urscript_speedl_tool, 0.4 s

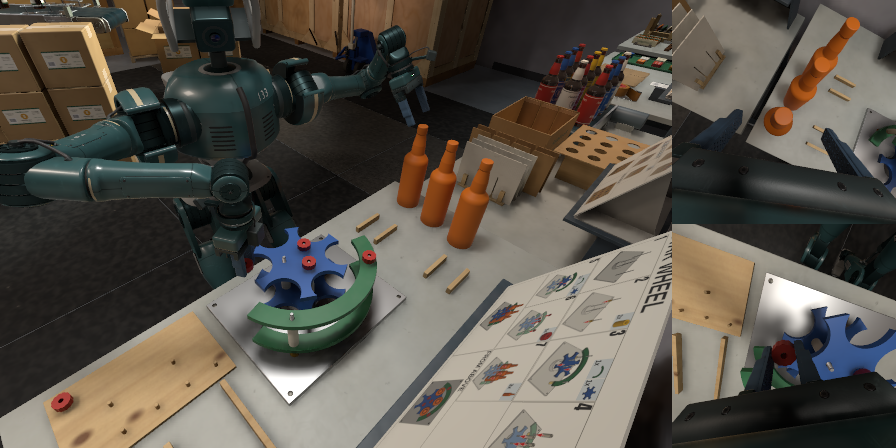R -170 554 505, -1 100 -1, 25 1 97, 29. L 252 421 983, 45 85 -27, -51 0 -86, 110. Base. Camera 724, 2 65 76, 100 -3 0

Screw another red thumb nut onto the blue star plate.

speedl(in_tool([-0.130, 0.135, -0.024, 0.00, -0.01, -0.52]), a=5) # right
rq_move(255) # right
speedl(in_tool([0.000, 0.000, 0.000, 0.00, 0.00, 0.00]), a=5) # left
rq_move(0) # left
set_base([0.000, 0.000, 0.000])
